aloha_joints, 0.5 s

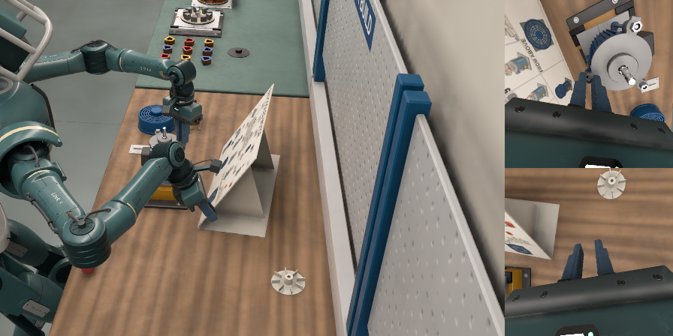R joints 90 88 -83 125 -110 79 56, 427 -403 184, 47 -15 -87, -29 -96 0, 20. L joints 94 -3 -83 61 -90 97 -93, 507 -64 186, 0 0 -100, -39 92 0, 10. Torso joints 336. Base. Camera -164 -1517 1211, 44 69 -57, 86 -50 6
[1.640, -0.046, -1.455, 1.064, -1.564, 1.698, -1.624, 0.09, 1.564, 1.538, -1.443, 2.190, -1.927, 1.371, 0.975, 0.18, 0.336, 0.000, 0.000, 0.000]

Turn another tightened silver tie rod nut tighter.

[1.640, -0.046, -1.455, 1.064, -1.564, 1.698, -1.624, 0.18, 1.564, 1.538, -1.443, 2.190, -1.927, 1.371, 0.975, 0.18, 0.336, 0.000, 0.000, 0.000]
